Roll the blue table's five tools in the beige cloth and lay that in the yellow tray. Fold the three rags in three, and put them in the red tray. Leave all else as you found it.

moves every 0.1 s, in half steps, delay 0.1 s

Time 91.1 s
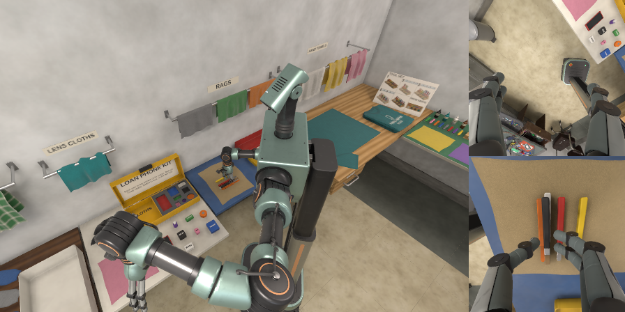C544 R484805517500600500436500577022t500480646i512519647m488519647e562736504 L442671309500600500518500598126t500575645i512426647m488426647e515635290

R530456503500472500500
R530470503498476500500
R524484505498482500500
R517492504500488500500
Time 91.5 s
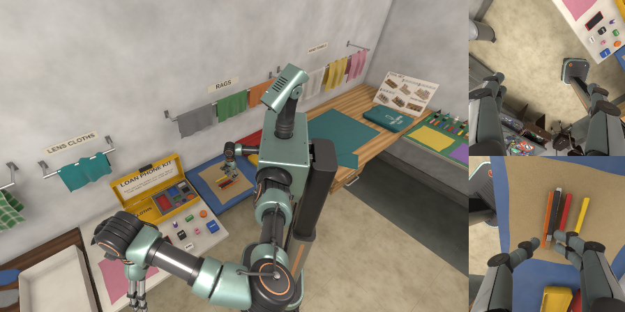C544 R489799517500600500425500566022t500480646i512519647m488519647e568733509 L442671309500600500518500598126t500575645i512426647m488426647e515635290

R511496503500494500500
hold
hold
hold
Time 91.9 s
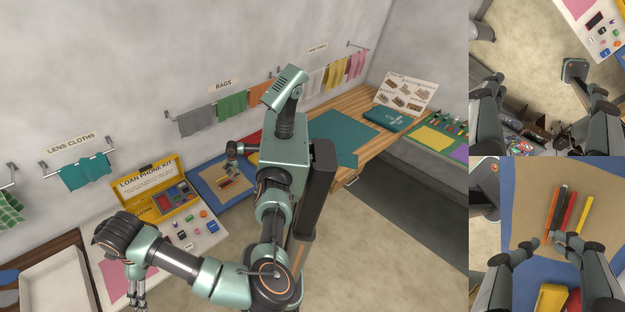C544 R491798518500600500422500563022t500480646i512519647m488519647e570732510 L442671309500600500518500598126t500575645i512426647m488426647e515635290

R495500505500502500500
R488502511500504500500
R478506520500508500500
R469510526500510500500
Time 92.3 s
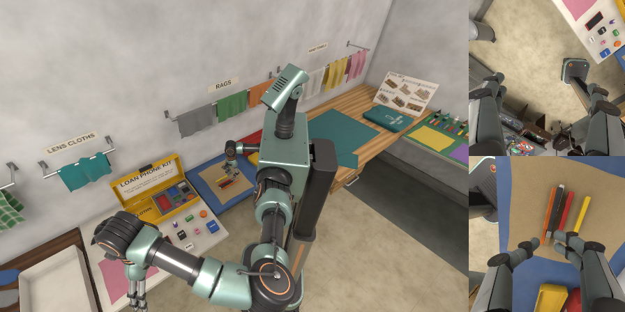C544 R487799520500600500425500566022t500480646i512519647m488519647e567732511 L442671309500600500518500598126t500575645i512426647m488426647e515635290

R460516532500514500500
R457524535500518500500
R457532535500520500500
R460540532500520502500
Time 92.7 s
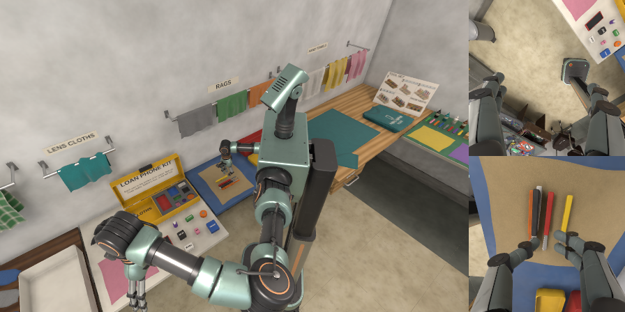C544 R478805527501600499434501575022t500480646i512519647m488519647e556734512 L442671309500600500518500598126t500575645i512426647m488426647e515635290

R468548528500516502500
R477552522500512500500
R487550513
R495544505502504501500
